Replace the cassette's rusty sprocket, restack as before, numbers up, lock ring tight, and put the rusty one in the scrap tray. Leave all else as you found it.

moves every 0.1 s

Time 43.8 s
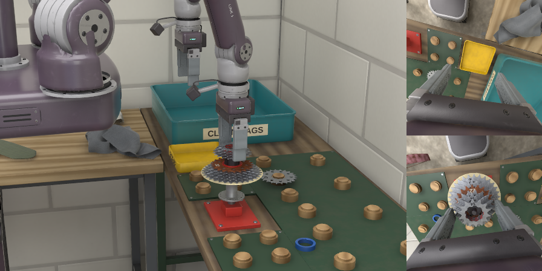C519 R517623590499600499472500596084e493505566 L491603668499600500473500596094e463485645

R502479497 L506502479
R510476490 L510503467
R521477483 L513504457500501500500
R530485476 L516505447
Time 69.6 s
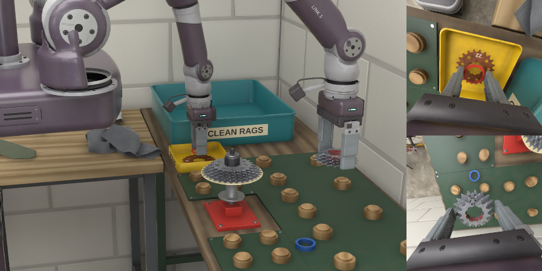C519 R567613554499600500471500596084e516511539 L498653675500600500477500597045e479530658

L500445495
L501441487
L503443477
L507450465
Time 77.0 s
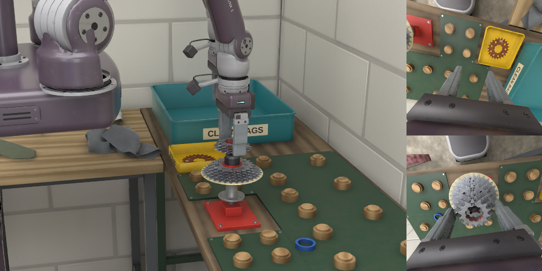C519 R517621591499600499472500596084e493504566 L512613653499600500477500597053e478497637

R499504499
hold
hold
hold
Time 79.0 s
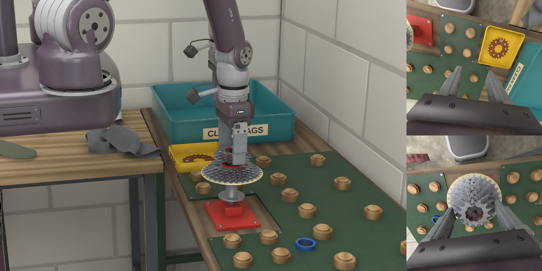C519 R517625590499600500472500596084e494507566 L513613653499600500477500597053e479497637

R500500499
hold
R499500499
R499500499
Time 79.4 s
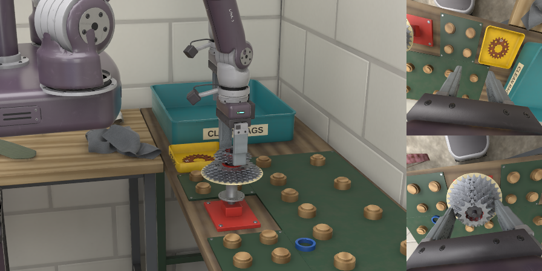C519 R517626590499600500472500596084e494507566 L513613653499600500477500597053e479497637

hold
hold
hold
R499501499
R499503499
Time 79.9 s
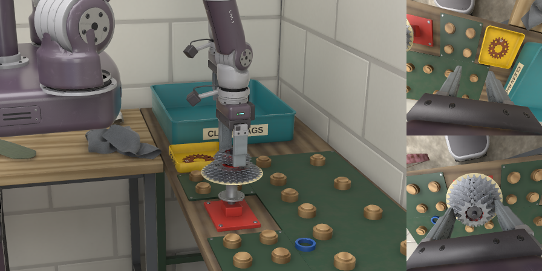C519 R517626590499600500472500596084e494508567 L513613653499600500477499597053e479497637

R499503499
R499503499
R499504498
R499503498
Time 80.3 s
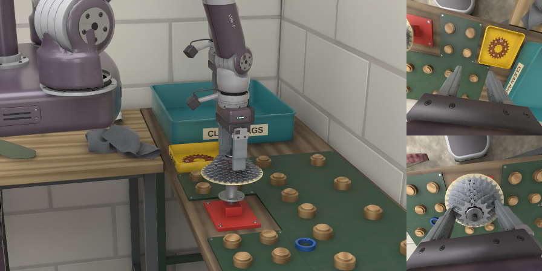C519 R517629590499600500472500596084e495509567 L513613653499600500477500597053e479497637

R499501499
hold
hold
hold
R500499499500500500510
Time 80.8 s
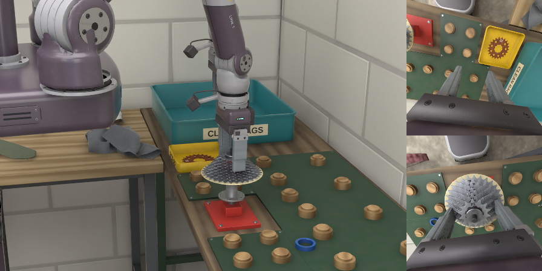C519 R517629590499600500472500596084e495510567 L513613653499600500477500597053e479497637

hold
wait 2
R499498499
R499494499
R499488499
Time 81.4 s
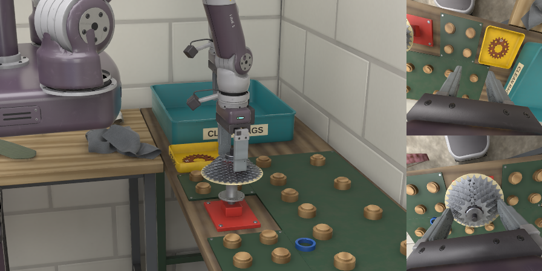C519 R517628590499600500472500596094e494509567 L513613653499600500477500597053e479497637

R499480498
R502473496
R506468493
R514473484500500500500
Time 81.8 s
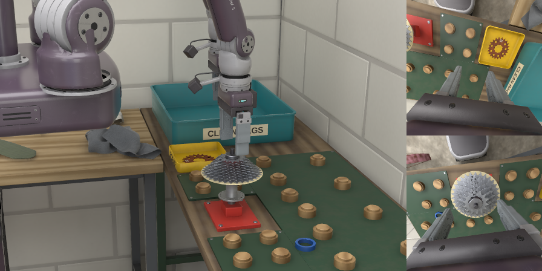C519 R518617589499600500471500596094e492500563 L513613653499600500477500597053e479497637

R526484472
R535493462
R540497458
R541503456
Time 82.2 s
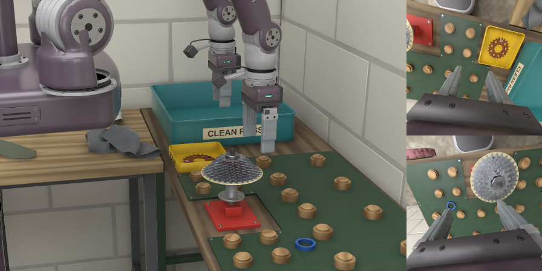C519 R532613575499600501472499596094e499498553 L513613653499600500477500597053e479497637

R540510456499500499500
R536520460499500499466
R532531465
R525543472499500499500
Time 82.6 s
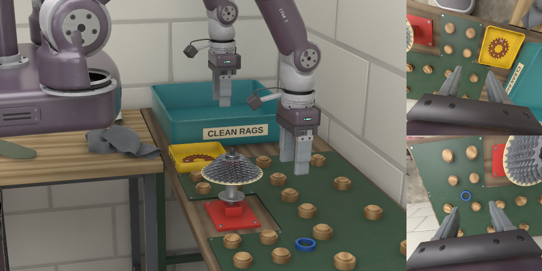C519 R548621558498600501471499596060e511508543 L513613653500600500477499597053e479497637

R517551480e525545494 Le500501500
R510553488
R504550494
R500540497
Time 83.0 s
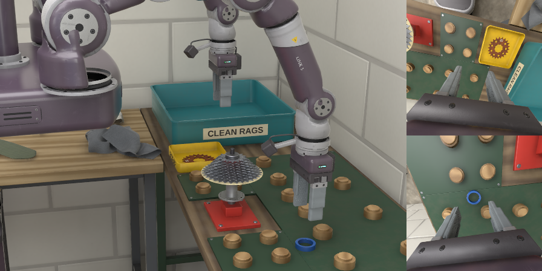C519 R554644552498600500471500596060e519527541 L513613653500600501477499597053e478497637

R499528499
R499517499
hold
R499501500
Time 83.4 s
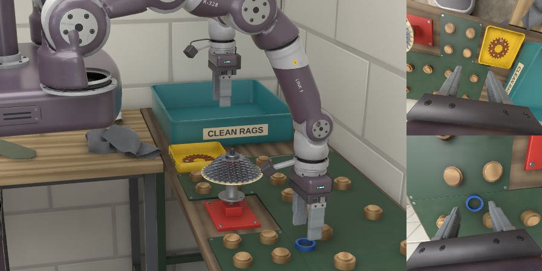C519 R554652552499600500471500596060e520535541 L513613653499600500477499597053e478497637

R499500500
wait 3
R499499500
hold
hold
R498506500500500500488
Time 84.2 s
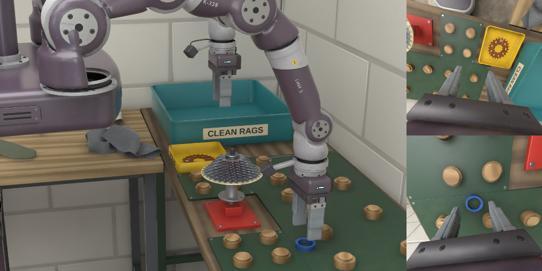C519 R554652552499600500471500596060e520535541 L513613653499600500477499597053e478497637

R498513499
R499513499
R499510499
R499507500
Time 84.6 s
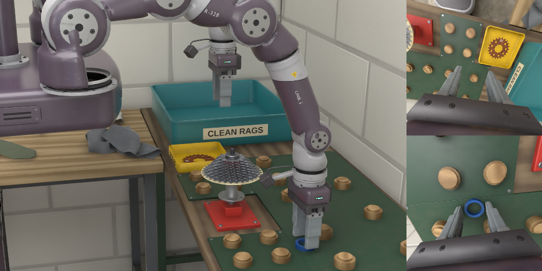C519 R554658552499600500471500596048e520540541 L513613653499600500477499597053e478497637

R499504500
R499504500
R499504499
hold
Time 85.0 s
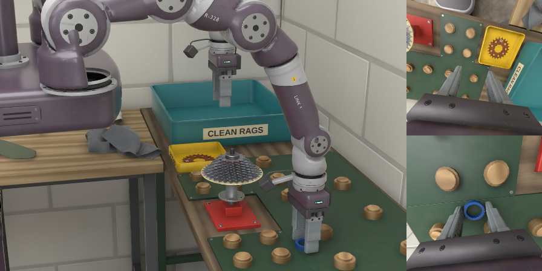C519 R554660552499600500471500596048e520543542 L513613653499600500477499597053e478497637

R500499500500500500481
R499499500
hold
hold
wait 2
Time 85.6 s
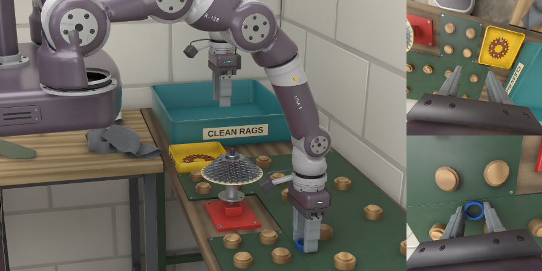C519 R554660552499600500471500596041e520543542 L513613653499600500477499597053e478497637

R499488499
R499476499500497500500
R499464500500482500500
R499456500500466500500
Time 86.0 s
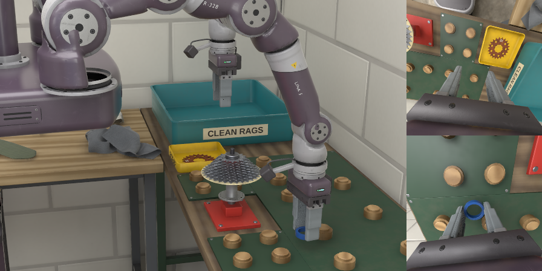C519 R554651552500600500460500592041e520534541 L513613653499600500477499597053e478497637

R498452501499455501500
R495453503499449501500
R493455506500445501500
R491459508500445501500
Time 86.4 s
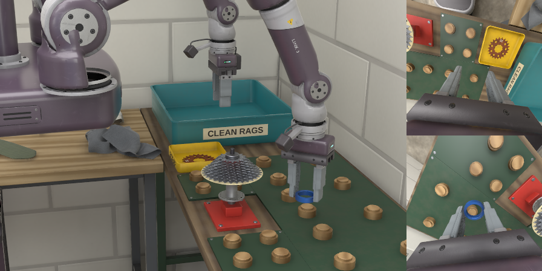C519 R552631554500600500408500540041e516515541 L513613653499600500477499597053e478497637

R488465511499446501500
R484469515499445501500
R480474520500445500500
R477479523500445500500
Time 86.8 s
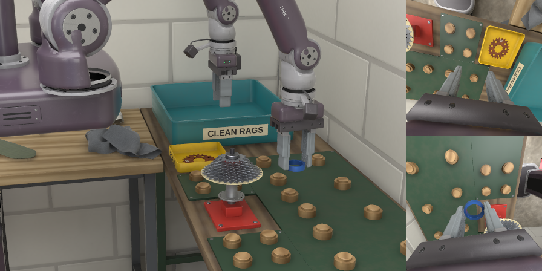C519 R546617560500600500409500460041e509503545 L513613653499600500477499597053e478497637

R473485527500445501500
R469490530500445501500
R466495534500445501500
R464498536500446501500
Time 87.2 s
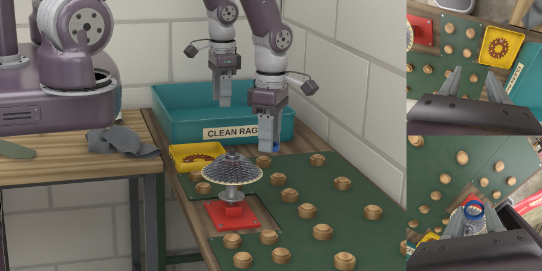C519 R533613573500600499469499405041e500498553 L513613653499600500477499597053e478497637

R464501536501448501500
R465503534501450501500
R472508527501460500500
R480514519501471500500
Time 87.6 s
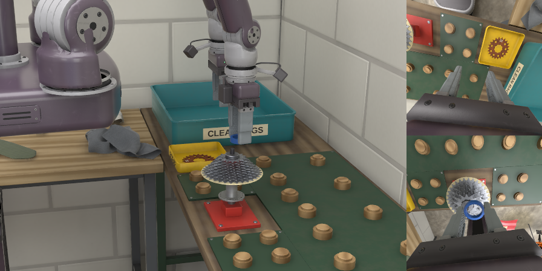C519 R519615588500600499539499408041e493498563 L513613653499600500477499597053e478497637

R489519510501484501500
R496519502
R499511499
R499503499
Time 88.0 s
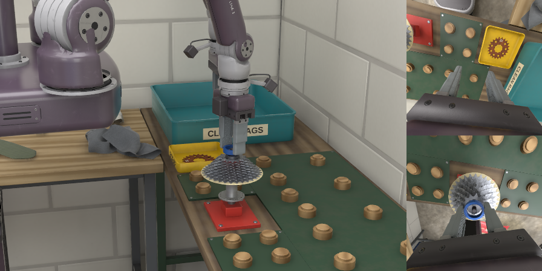C519 R517622590499600499552500414041e494504566 L513614653499600500477499597053e478497637

hold
hold
R499500499
R499503499
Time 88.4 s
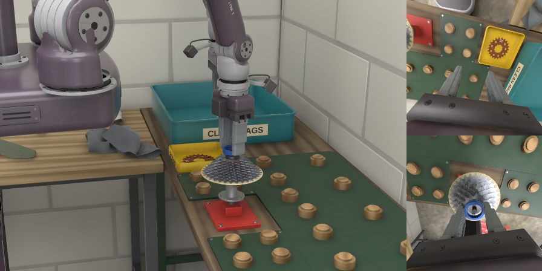C519 R517622590499600500552500414041e494504566 L513613653500600500477499597053e478497637

R500503499
R500502499
hold
hold
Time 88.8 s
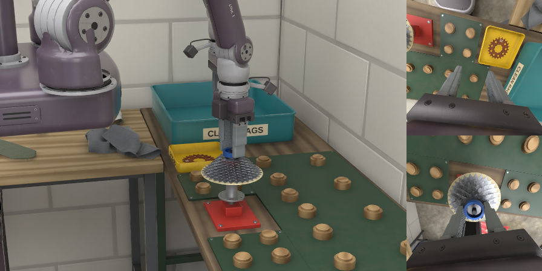C519 R517623590499600499552500414041e494505567 L513613653499600500477499597053e478497637

hold
R499500500501525500500
R499500500501549500500
R499500500500557500500
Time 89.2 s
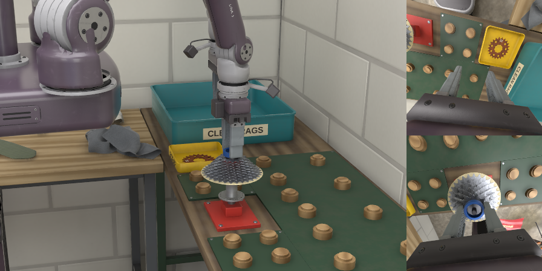C519 R517623590499600500528500404041e494505567 L513613653499600500477499597053e478497637

R499500500500559500500 L499499499
R499500500500559500500
R499500500500558500500
R499500499500559500500
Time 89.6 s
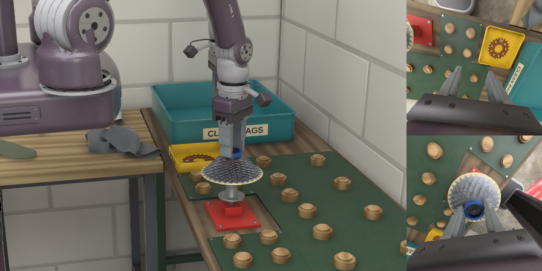C519 R517623590499600500435499424041e494505567 L513613653499600500477499597053e478497637

R499500499500559500500
R499500499500558500500
R499500499501558500500
R499500499501558500500
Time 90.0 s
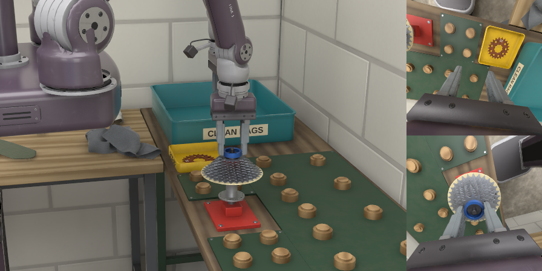C519 R517623590499600500400499504041e494505567 L513613653499600500477499597053e478497637

R499500499500558500500
R499500499500559501500
R499500499500558501500
R499500499500558500500
